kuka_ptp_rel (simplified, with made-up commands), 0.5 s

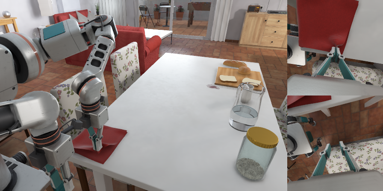R joints 121 10 -107 98 -101 89 -32, 514 -1 838, 0 0 -100, 100 0 0, 36. L joints -54 141 60 121 120 -80 7, 493 200 801, 0 0 -100, 100 -2 0, 2. Torso joints 178. Camera 876 -242 1341, -34 80 -49, 92 38 -1

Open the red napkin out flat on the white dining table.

R: PTP_REL {A1 -6.29, A2 1.31, A3 6.88, A4 -0.17, A5 -9.12, A6 8.47, A7 -2.13}
L: PTP_REL {A1 1.44, A2 -6.53, A3 0.85, A4 2.62, A5 1.10, A6 1.26, A7 -4.29}
L: GRIP(0.0)
